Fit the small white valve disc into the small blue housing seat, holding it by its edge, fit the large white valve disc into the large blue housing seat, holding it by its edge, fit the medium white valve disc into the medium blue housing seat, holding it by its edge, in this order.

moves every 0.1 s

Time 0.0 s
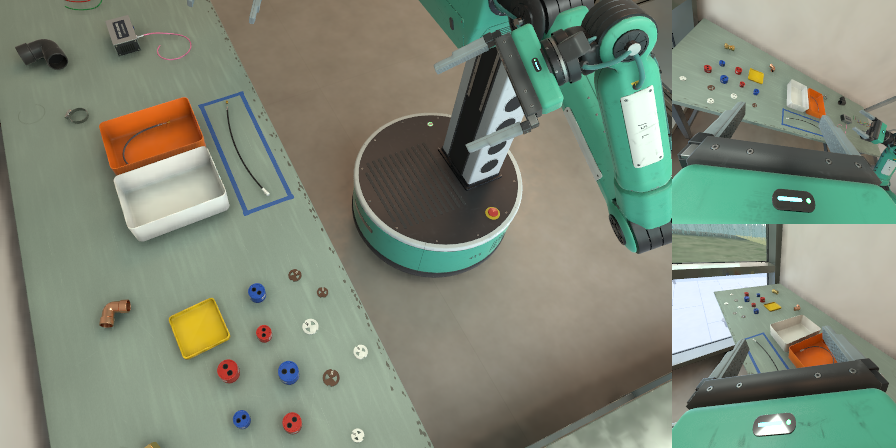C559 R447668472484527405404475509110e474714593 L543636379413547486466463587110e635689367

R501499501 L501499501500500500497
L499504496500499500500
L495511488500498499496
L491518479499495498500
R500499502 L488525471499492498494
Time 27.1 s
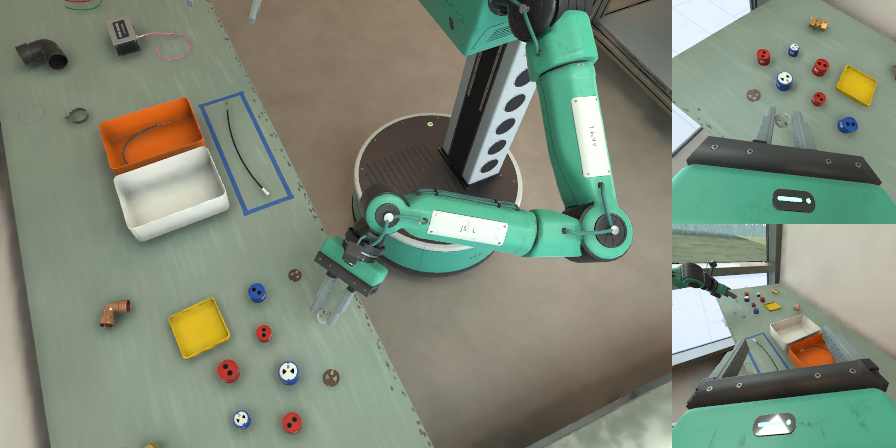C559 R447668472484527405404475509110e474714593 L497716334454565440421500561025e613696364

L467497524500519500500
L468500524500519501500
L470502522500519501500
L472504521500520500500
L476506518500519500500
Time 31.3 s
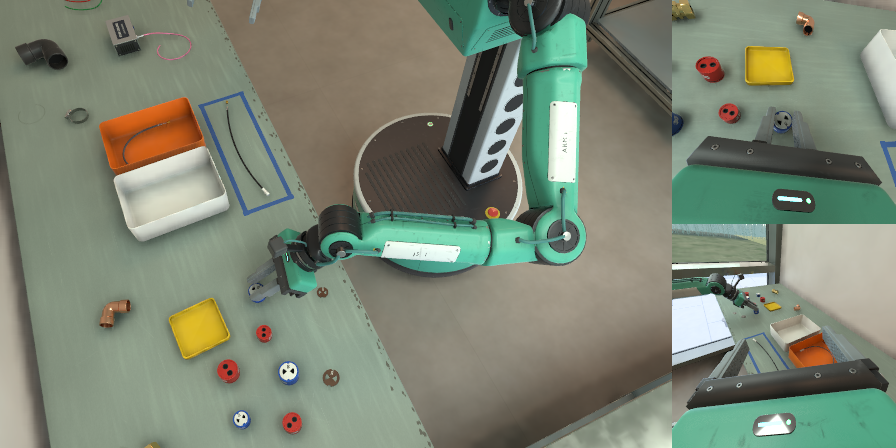C559 R447668472484527405404475509110e474714593 L464726351426565482476500597025e597701365

hold
hold
L501499501
hold
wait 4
L502489501
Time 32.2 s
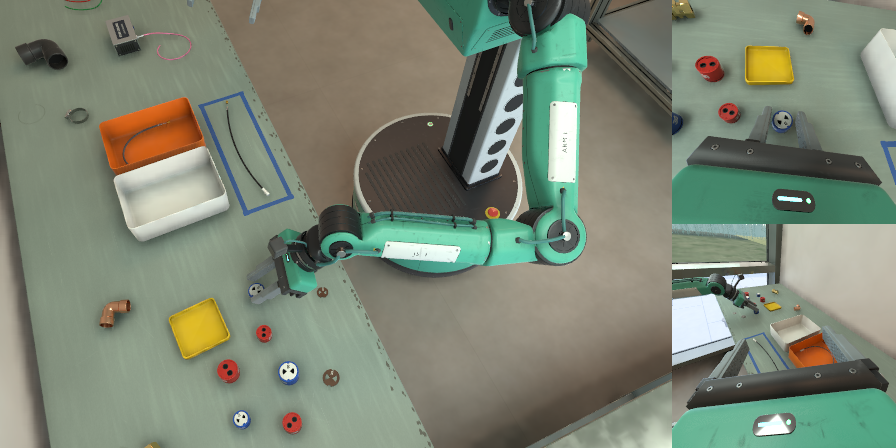C559 R447668472484527405404475509110e474714593 L464726351426565482476500597036e597701365

L505478502500500500507
L512469504
L518466505500500500505
L523467506e516486494
L525471507
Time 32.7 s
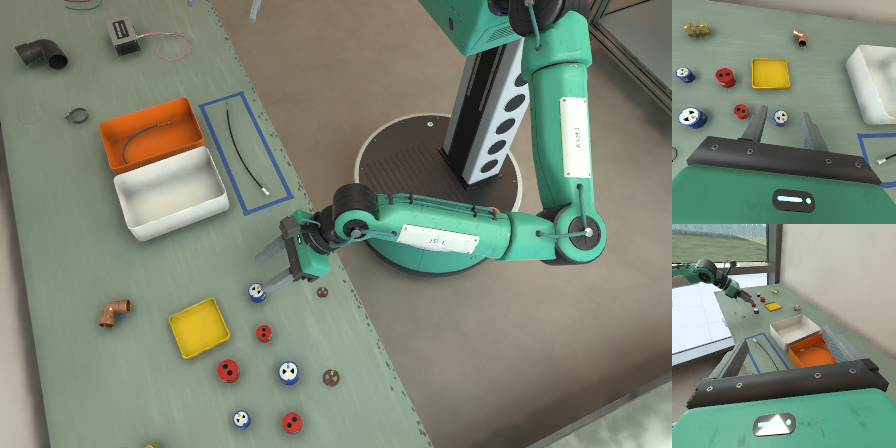C559 R447668472484527405404475509110e474714593 L472711353426565481476500597048e603694362

L523477507
L519482505
L514488504
L510491504500500500503
L505495503
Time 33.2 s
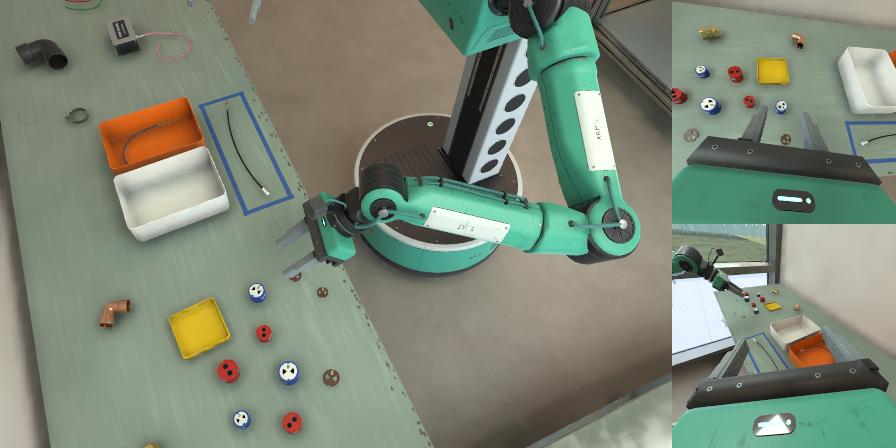C559 R447668472484527405404475509110e474714593 L480703355426565482476500597048e612687360

L502498501
hold
L501499501
hold
hold
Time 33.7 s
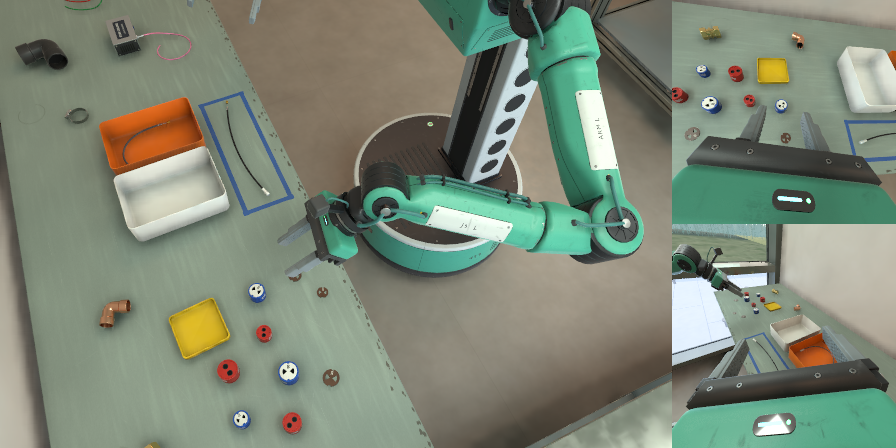C559 R447668472484527405404475509110e474714593 L481702355426565482476500597051e612686360

hold
hold
hold
hold
hold
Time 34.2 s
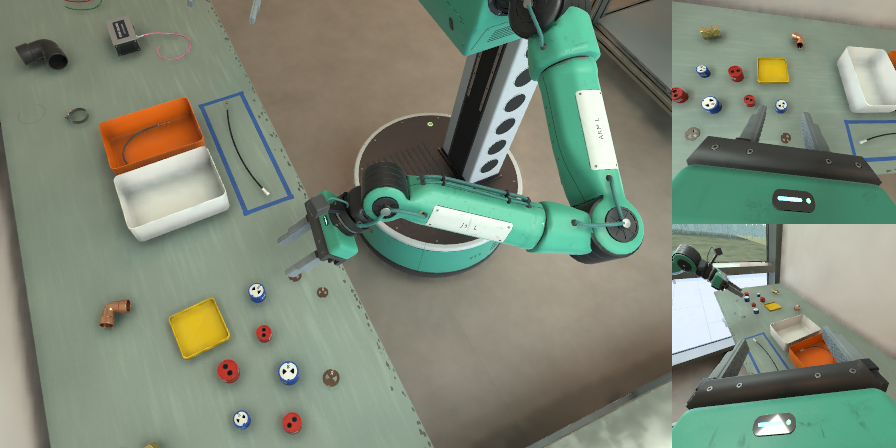C559 R447668472484527405404475509110e474714593 L481702355426565482476500597051e612686360

done
